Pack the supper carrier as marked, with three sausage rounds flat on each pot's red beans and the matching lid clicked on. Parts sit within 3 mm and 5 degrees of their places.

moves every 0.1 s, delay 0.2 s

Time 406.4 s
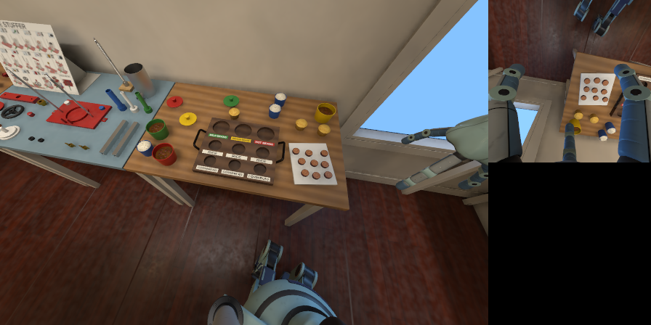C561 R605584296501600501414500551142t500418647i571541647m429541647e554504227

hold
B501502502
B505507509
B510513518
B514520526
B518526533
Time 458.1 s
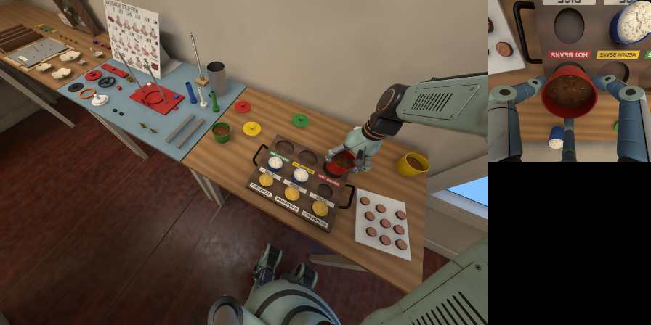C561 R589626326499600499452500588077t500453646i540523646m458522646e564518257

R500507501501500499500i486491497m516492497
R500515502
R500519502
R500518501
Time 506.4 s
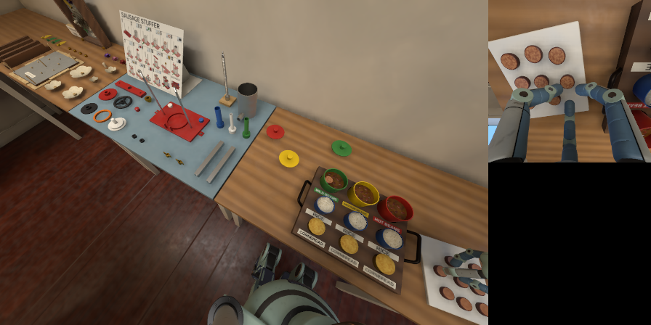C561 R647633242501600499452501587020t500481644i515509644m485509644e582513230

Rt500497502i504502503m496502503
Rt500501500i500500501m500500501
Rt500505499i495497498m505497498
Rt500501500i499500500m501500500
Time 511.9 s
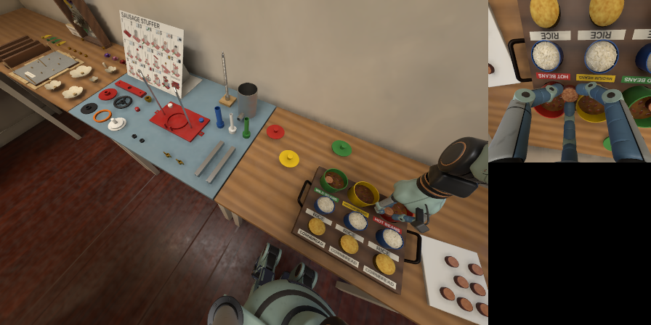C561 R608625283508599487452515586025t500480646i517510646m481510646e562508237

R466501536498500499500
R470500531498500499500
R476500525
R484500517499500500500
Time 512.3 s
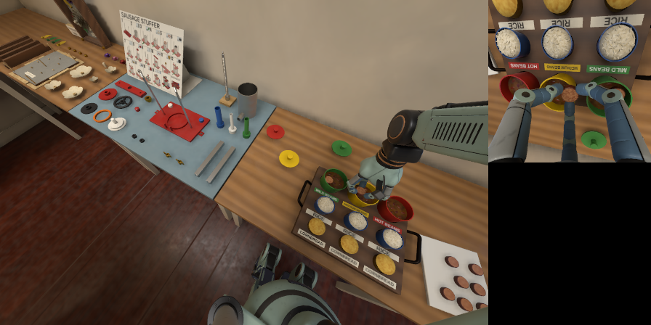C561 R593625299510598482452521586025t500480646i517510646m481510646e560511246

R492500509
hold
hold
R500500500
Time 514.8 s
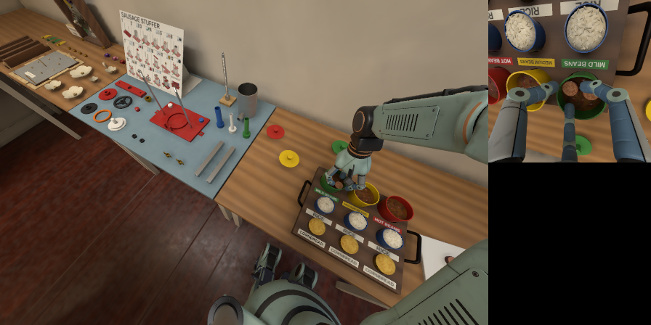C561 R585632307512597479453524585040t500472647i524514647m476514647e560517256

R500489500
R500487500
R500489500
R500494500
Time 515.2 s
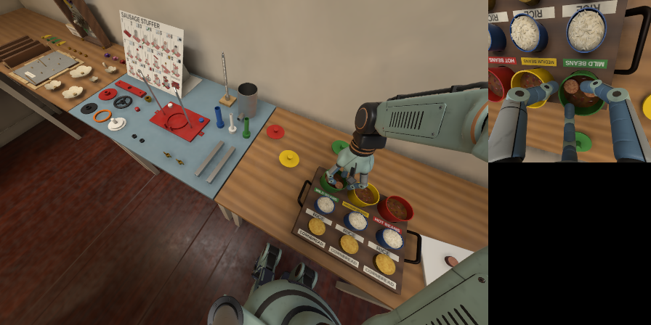C561 R585629307512597479453524585040t500472647i524514647m475514647e560516255

hold
hold
R499501496498500506500
R498501491496501512500
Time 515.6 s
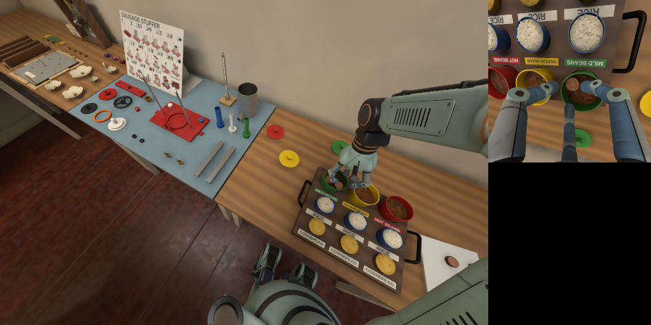C561 R585627307512597479453524585040t500472647i524514647m475514647e559515253

R497502488496502515500
R496504488496502516500
R497508490496502513500
R498512493497502510500
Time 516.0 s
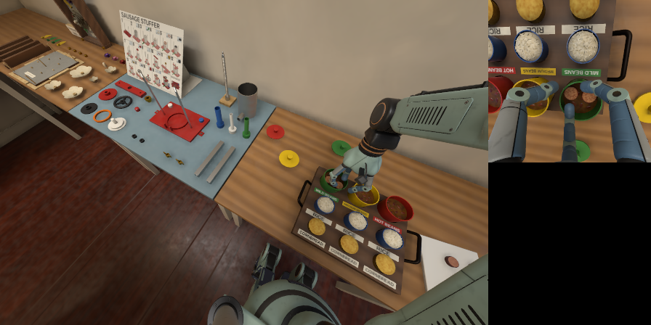C561 R583627303495596474450520584040t500472647i524514647m475514647e562516254

R499511496498501506500
R500506499
R500503502
R499502503
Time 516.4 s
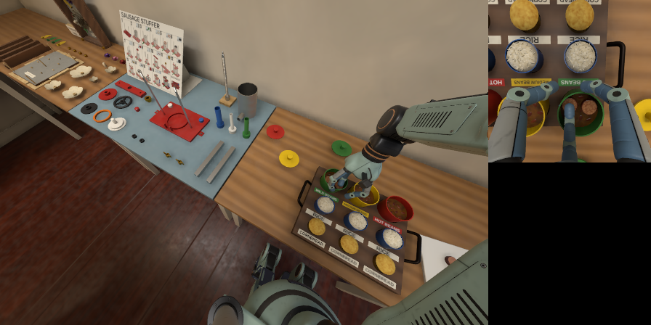C561 R582631301482594471450517585040t500472647i524514647m476514646e566519257

R499501503
hold
Rm498502501
R500499500
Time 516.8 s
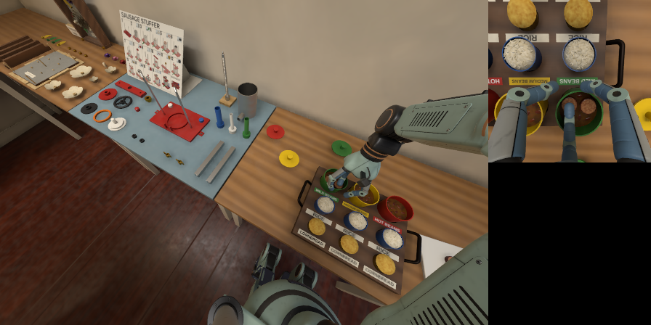C561 R582632302482594471450517585039t500472647i524514647m477513646e566519258

R500494500
R500488500m497502501
R500486499m499500500
R500488500
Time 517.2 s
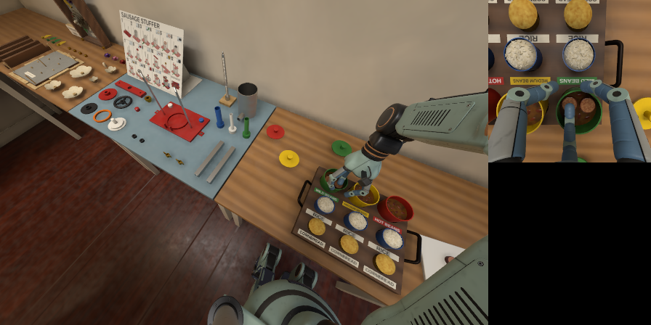C561 R582630302482594471450517585040t500472647i524514647m476514647e566519257

Rm501499500
R500498500
Rm501500500
hold
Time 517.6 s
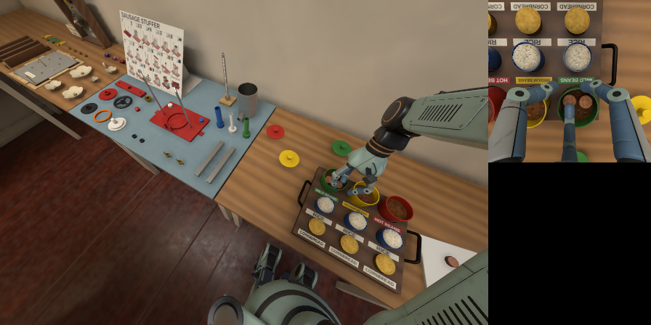C561 R582626302482594471450517585040t500472647i524514647m475514647e565517255

R502500499
R509500494501500499500
R518500488502500499500
R528500480503500498500
R536500474504500497500
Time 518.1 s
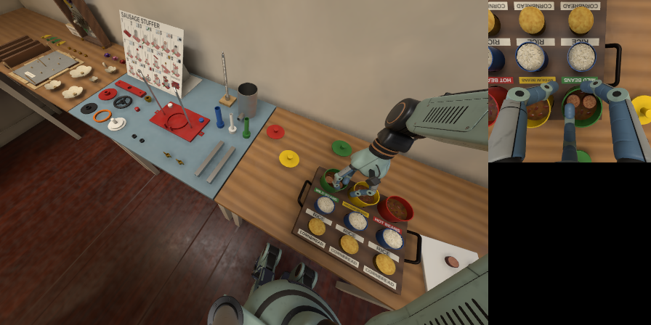C561 R585626300483594472450516585040t500472647i524514647m476514647e565517254

R541499471504500497500
R544500469505500497500
R545500468505500497500
R545500468504500497500
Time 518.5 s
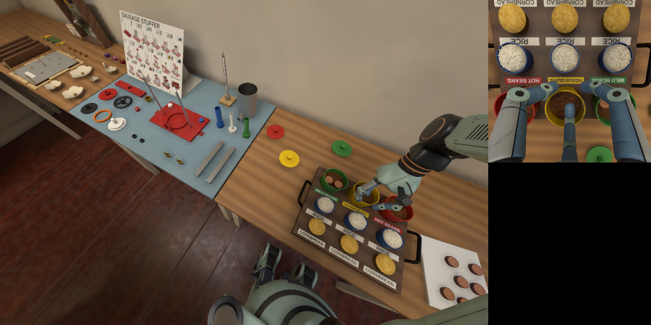C561 R601626289486596477450513586040t500472647i524514647m476514647e568514248

R545500468504499496500
R544500469505499496500
R545500469505500496500
R544501469504500496500
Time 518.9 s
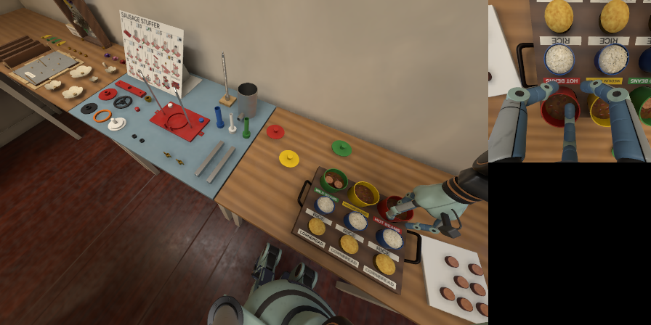C561 R620626275490598485450509586040t500472647i524514647m476514647e572513241

R545502469504500497500
R545502469505500497500
R545503469505500496500
R543505469504500496500
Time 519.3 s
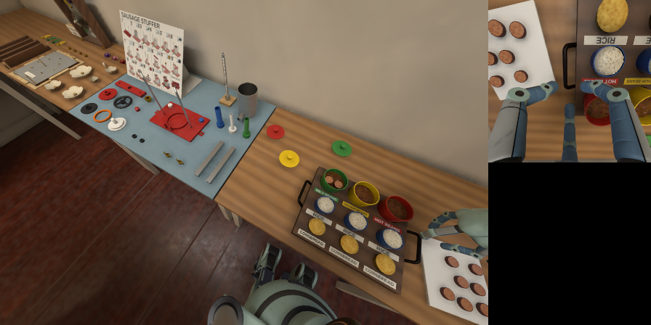C561 R640627261494600492451504587040t500472647i524514647m476514647e578514237

R539508473504500497500
R533511477503500497500
R522512485502500498500
R511511492
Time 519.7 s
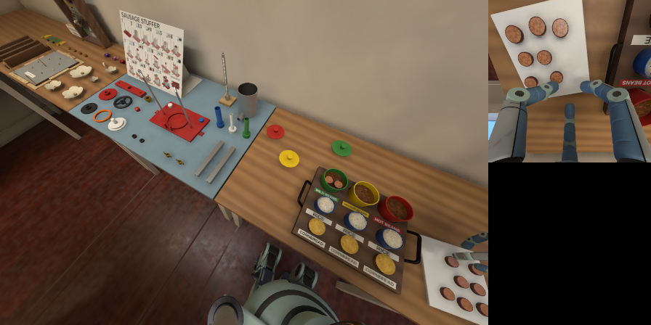C561 R657629248498600499451500587040t500472647i524514647m476514647e588517233

R504506498500500499500
R501502500
hold
hold
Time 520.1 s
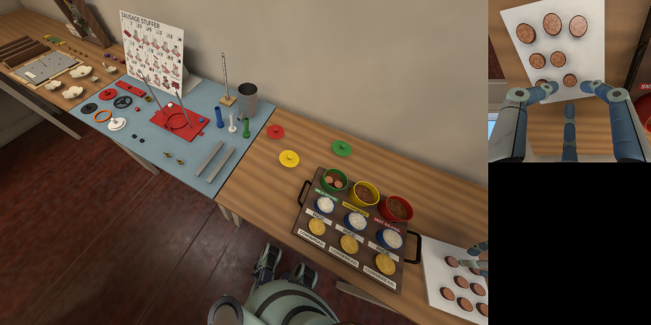C561 R662633245500600500451500587040t500472647i524514647m476514647e593520232

R499509500
R499519500
R500524500
R500524500
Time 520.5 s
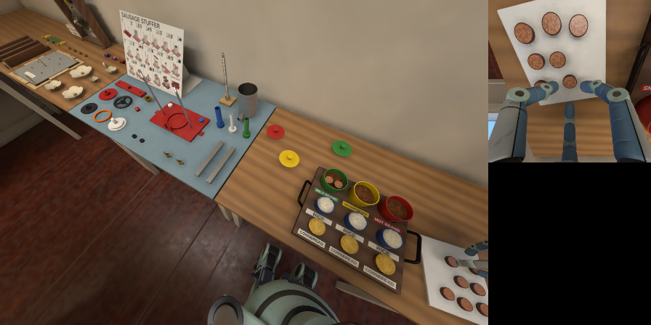C561 R662635245500600500451500587040t500472647i524514647m476514647e593520232

R499519500
R499513500
hold
hold
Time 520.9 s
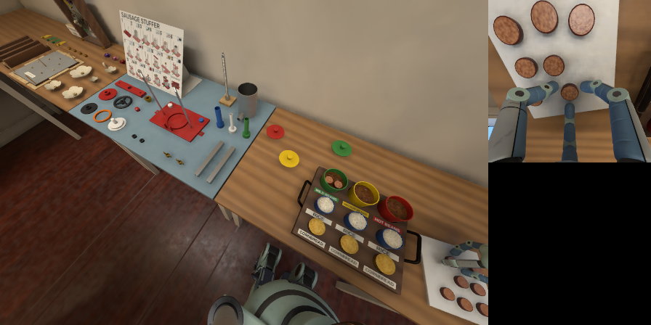C561 R662645245500600500451500587040t500472647i524514647m476514647e598524234

hold
Rt500505500i495497500m504497500
hold
Rt500505500i495497500m504497500
Rt500505500i495497500m504498500
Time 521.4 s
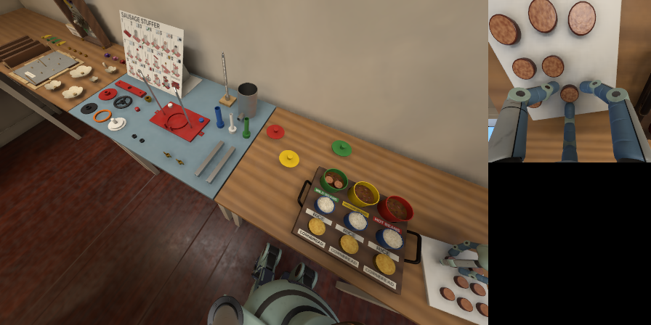C561 R662645245500600500451500587035t500474647i522513647m478513647e598525234

Rt500505500m504498500
Rt500503499i495498498m504498498
R501501500t500505497i491495495m508495496
Rt500505497m508495496
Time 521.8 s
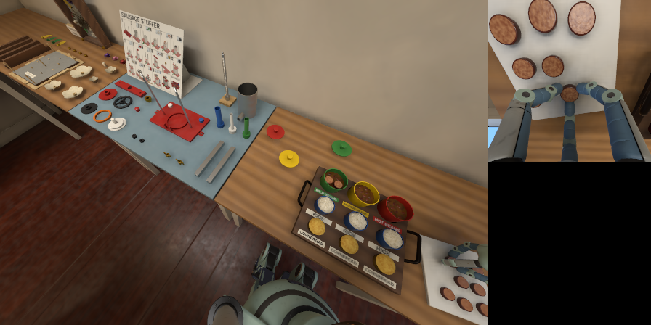C561 R662645245500600500451500587027t500479647i518510647m481511647e598525234

R500495500
R499486500i493496497
R497474503501500500500i494497497
R492464507
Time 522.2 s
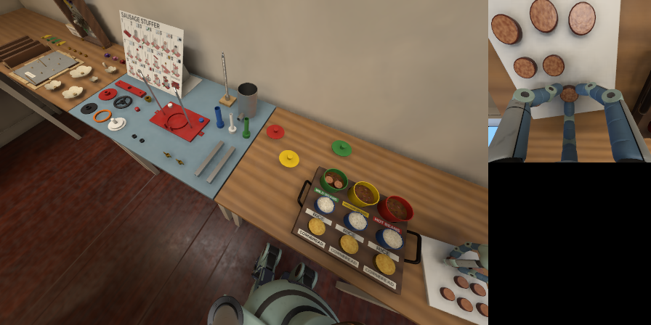C561 R662644245500600500451500587025t500479646i517509646m481510646e598524234

R484463514501500499500
R474470523502500499500
R467479529503500499500
R463487532503500499500
